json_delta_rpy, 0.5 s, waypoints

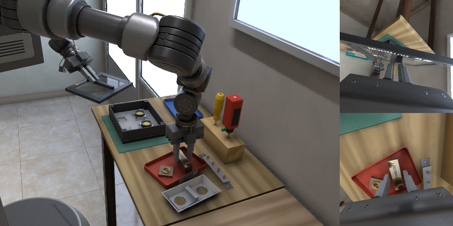R 396 -513 32, 1 0 -100, 94 -34 1, 36. L 390 -9 122, 21 -79 -58, 96 27 -1, 11. Base. Camera -219 -1026 658, 63 59 -50, 71 -70 6

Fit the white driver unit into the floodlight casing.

{"right": {"position": {"x": 30.1, "y": 26.6, "z": 29.0}, "rotation": {"roll": 0.1, "pitch": 0.4, "yaw": 0.7}}, "left": {"position": {"x": -0.4, "y": 0.5, "z": 1.1}, "rotation": {"roll": -0.3, "pitch": -0.1, "yaw": 0.0}, "grip": 0.00}, "base": {"forward": 0.2, "left": 0.0, "turn_left": 0.0}}
